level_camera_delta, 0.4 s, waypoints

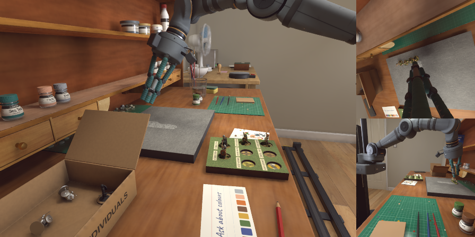R -99 147 643, -43 87 -23, -16 17 97, 17. Base. Camera 245, -1 32 95, 100 2 0

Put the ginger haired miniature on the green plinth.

R495500504500501501500 B500499500
